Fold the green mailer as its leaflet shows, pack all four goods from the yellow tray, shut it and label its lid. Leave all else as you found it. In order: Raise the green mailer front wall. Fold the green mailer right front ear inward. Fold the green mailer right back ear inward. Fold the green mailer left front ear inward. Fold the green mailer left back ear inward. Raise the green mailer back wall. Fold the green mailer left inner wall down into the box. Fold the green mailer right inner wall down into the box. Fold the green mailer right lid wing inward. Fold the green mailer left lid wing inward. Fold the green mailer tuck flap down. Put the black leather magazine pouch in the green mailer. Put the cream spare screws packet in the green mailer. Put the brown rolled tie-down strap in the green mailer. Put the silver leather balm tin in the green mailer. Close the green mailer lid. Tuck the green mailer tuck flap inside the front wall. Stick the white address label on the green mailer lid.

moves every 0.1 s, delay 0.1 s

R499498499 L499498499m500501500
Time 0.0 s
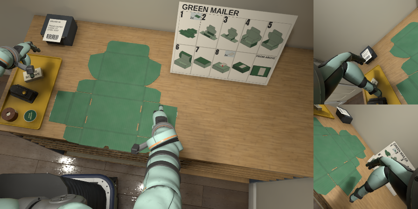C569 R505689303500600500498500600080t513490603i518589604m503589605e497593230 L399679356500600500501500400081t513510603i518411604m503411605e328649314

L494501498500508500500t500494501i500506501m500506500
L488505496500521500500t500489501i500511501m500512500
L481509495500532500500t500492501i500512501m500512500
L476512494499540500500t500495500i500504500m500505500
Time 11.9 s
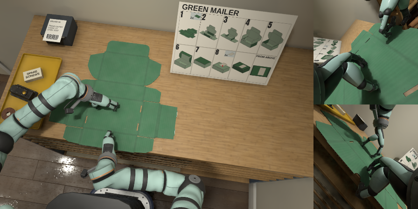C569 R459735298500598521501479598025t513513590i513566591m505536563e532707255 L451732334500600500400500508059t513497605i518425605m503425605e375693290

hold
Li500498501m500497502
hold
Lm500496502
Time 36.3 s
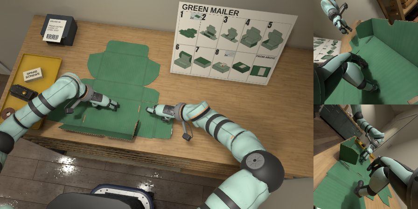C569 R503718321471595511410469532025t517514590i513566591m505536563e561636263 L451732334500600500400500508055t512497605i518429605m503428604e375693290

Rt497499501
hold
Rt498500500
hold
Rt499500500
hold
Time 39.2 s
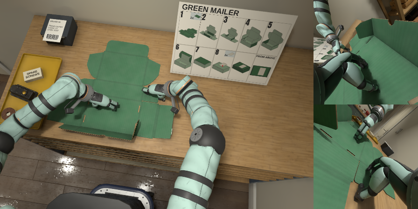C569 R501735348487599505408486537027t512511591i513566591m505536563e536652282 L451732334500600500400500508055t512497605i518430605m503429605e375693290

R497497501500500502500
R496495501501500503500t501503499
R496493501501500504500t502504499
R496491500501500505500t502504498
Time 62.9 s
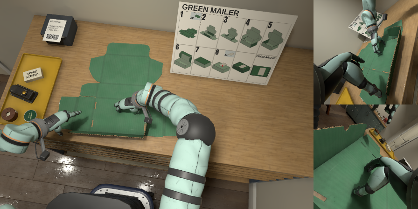C569 R475732330502600501401501514060t513503604i518576605m503575605e526638285 L428708309510599514438517424051t513503604i513416605m505463563e335670277

R501510499 L506541491t500488487i500511489
L504543494t500490490i500511488
R501510499 L502539498t500496494i501510491
R500510499499500496500 L500524506500502500500t500497498i500503496
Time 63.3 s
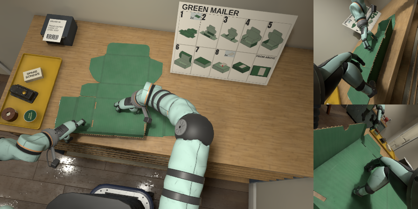C569 R475732331502600500401502514060t513503604i518576605m504575605e526638285 L430726306511599513438517424029t513490592i513432592m505463563e337684272

Rm499508502 L499504516500506500500t500498499i500499500
Ri499499500 L500493521500511500500t500495499i500501499m500500499
L504491519500517500500t500492499i500505499m500500497
L509491516500521500500t500499499i500502499m501500500
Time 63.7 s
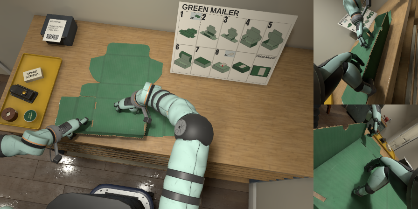C569 R475732330502600501401502514059t513503604i518575605m503575605e526638285 L431727313512599512426517435025t513486590i513434591m505463562e337677276

L513490514500522499500t500501500m500500501
Ri499500501 L516491512499523499500t501502500
Rm499510503 L519492509499523500500t501501500
L521493506500522500500i500500501
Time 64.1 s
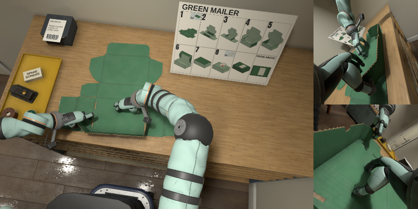C569 R475732330502600501401502514059t513503604i518575605m503575605e526638285 L436724317516599507410517461026t514487591i513434591m505463562e342665286

Rm499510502 L522494502500520500500
L522497498500517500500
L522499495499514500500
Rm499511502 L520501492499511500500t500499500
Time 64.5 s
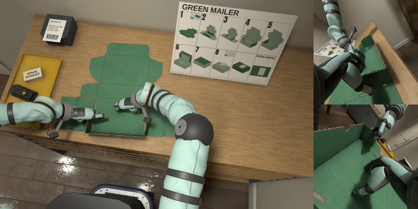C569 R475732330502600501401502514059t513503604i518575606m503575605e526638285 L446722317517599503402517488027t514488591i513434592m505463562e351662293

L518503490500509500500
Ri499501499 L515503488500506500500
L512504488t499499500e509501504
L507503491e505500503
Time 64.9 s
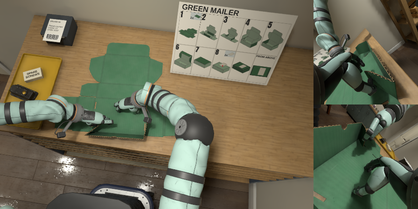C569 R475732330502600501401502514059t513503604i517576605m503575605e526638285 L454724312517599500401517499026t514487591i513434592m505463562e357664296

Rm499511502 L503501496e502501501
Ri501500500 Le500501500
Rm499512502 Lt500499499
hold
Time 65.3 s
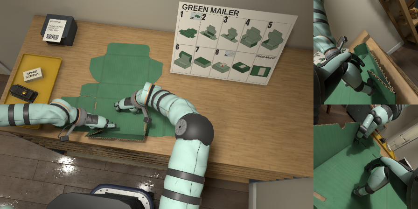C569 R475732331502600501401502514060t513503604i518576605m504575605e526638285 L455724310517599500401517499025t513486590i513434592m505463562e357664296

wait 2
Lt501500500
L499500501
hold
Rm498512502 L500500501t502501501
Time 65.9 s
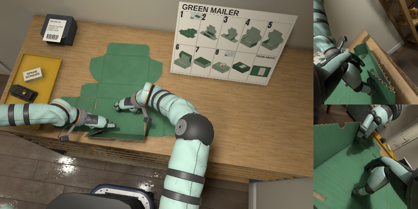C569 R475732331502600501401502514060t513503604i518576605m504575605e526638285 L455725310517599500401517499025t513486590i513434592m505463562e357664296

hold
Lt502501501
Rm498513502 Lt502501500
L496499503500499500500
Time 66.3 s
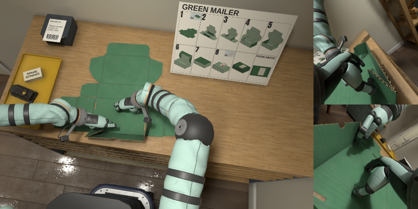C569 R475732331502600501401502514060t513503604i518576605m504575605e526638285 L455725311517599500401517499026t515487591i513434592m505463562e357664296

L486495511500496500500t501500500
L478488517500493500500t501500500
L476475517500492499500
L475467514500493500500t498500500
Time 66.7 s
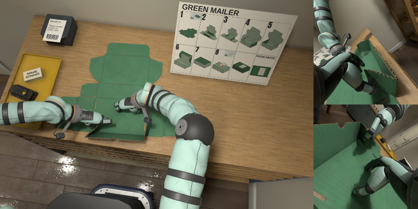C569 R475732331502600501401502514060t513503604i518576605m504576605e526638285 L448721316517599502402517492026t516487590i513434592m505463562e350660293

L471473512500496501500t497500500
L466486512499498501500
L460503513499500501500
L457514514500502502500
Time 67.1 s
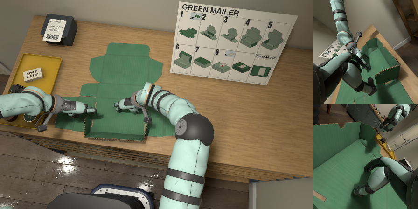C569 R475732330502600501401502514060t513503604i518576605m503576605e526638285 L434711321516599503402516486026t514487590i513434592m505463562e340655287

L457518515500502502500
L457519515499502502500
L458521514499502502500
L465523512500501502500e494509492
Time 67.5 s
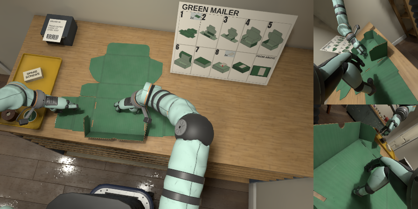C569 R475732330502600501401502514060t513503604i518576605m503575605e526638285 L413721328513599501401514489026t514487590i513434592m505463562e334659280

Rm498514502 L479526508e500510498
L492525504500501501500
L498516501
L500507500
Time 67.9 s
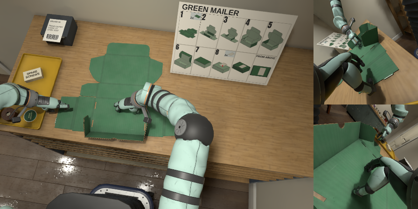C569 R475732330502600501401502514060t513503604i518576605m503575605e526638285 L407731330512599501401512491026t514487590i513434592m505463562e334664279

hold
L500500501
hold
Rm498515502
R501511499498500497500 L500501501
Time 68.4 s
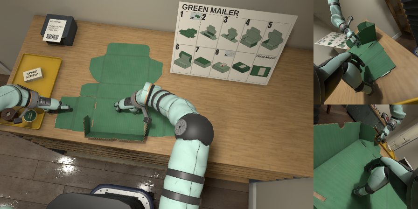C569 R475732330502600501401502514060t513503604i518576605m503575605e526638285 L407732330512599501401512491026t514487590i513434592m505463562e334664279

R501511499498500499500 L499505500500499500500
R501512499499500500500 L498508500
R501512499499500500500 L499508500
R501512499499500500500 L500505501
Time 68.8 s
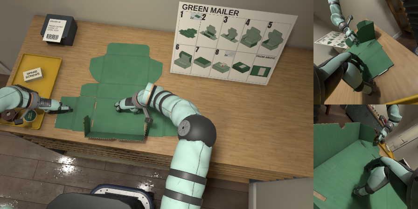C569 R476732330499600501401499514060t513503604i518576605m503576606e528640285 L406735330512599502401512490026t514487590i513434592m505463562e335666279

L500503501
Rt500499500 L501501501
Rm498514500 L503500501
L504500500
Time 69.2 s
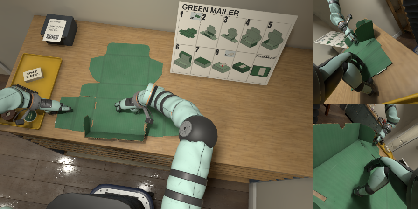C569 R476732330498600501401498514060t513503604i518576605m503576606e528640285 L407736330512599502401512490026t514487590i513434592m505463562e335667279

L504500500
L503499501
Rm498513500 Lt500499500
hold
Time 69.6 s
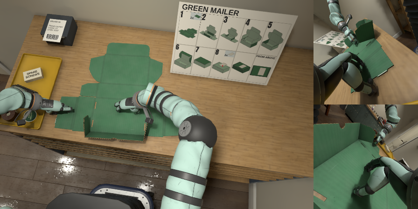C569 R476732330499600501401498514060t513503604i518576605m503576606e528640285 L408736330512599502401512490027t514488591i513434592m505463562e335667279

Rt499499501
hold
Rm499513500
Rt499500500 L503500501
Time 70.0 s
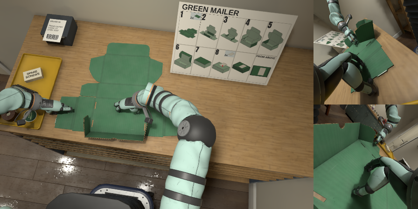C569 R475732331499600501401499514061t513503605i518576605m503577605e528640285 L408736330512599502401512490026t514488591i513434592m505463562e335667279

Rt500501500i500498500m500505500 Lt499498499
Rt500508500i500493501m501498500
Rt500516500i500489501m501494500
R503512498499500501500t500515500i500492500
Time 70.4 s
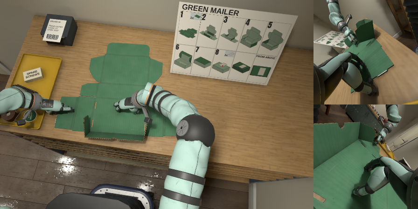C569 R475732331500600501401500514061t513502605i518574605m503577605e527640285 L408736330512599502401512490026t514488591i513434592m505463562e336667280

R503512498t500513500i500494500m500496500 Lt499497499
Rt500510500i500496500m500498500 L504499500
Rt500508500i500498500
Rt500506500i500499500 L505499501
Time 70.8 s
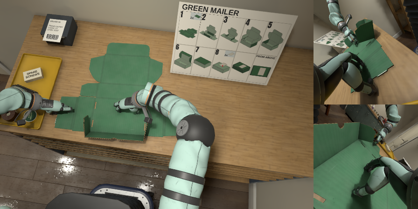C569 R475732331500600500401499514059t513502604i518573605m503575605e527640285 L408736330512599502401512490026t514488591i513434592m505463562e336667280

Rm500499500
Rt500505501i500501501m500500501
Rt500504501
Lt499496498
Rt500503500i500502500
L506499500
L506498500t500496498
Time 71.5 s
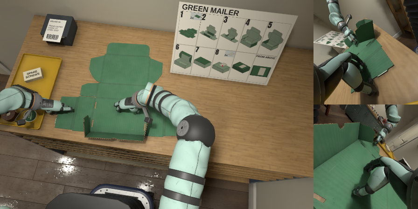C569 R475732331499600500401499514059t513502604i518573606m503575605e528640285 L408736330512599502401512490027t514488591i513434592m505463562e336667280

L506497500499500499500
L506496500
L506495500500500498500t501495497
L506493500
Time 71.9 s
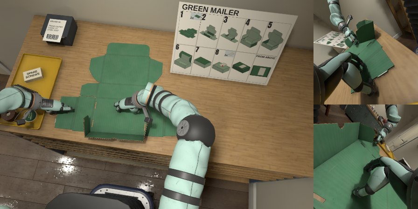C569 R475732331499600501401499514060t513502604i518573606m503575605e528640285 L408734330514599501401514490027t513488591i513434592m505463562e335667279

Rt500503501 L506491500500499497500t502494497
L507489500500499496500
L508488500500500496500t503494496
L509488500500500495500t503495496
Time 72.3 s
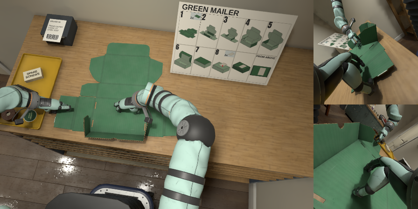C569 R475732331499600501401499514059t513501604i518572605m503574605e528640285 L409730330518598502402518490026t515487590i513434592m505463562e334666278

L510488499501500495500
Rt500503500 L511489499501500495500
L513490499500500494500t502498498
L514490499500500494500
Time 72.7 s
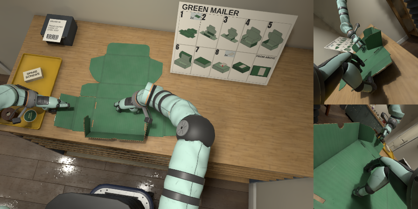C569 R475732331499600501401499514059t513501604i518573605m503575605e528640285 L411725330524597503404525490023t516484589i513434592m505463562e333666277

L515492498500500495500t502500499
L515493498500500496500t502502500
L515494499
L511494499t502504501
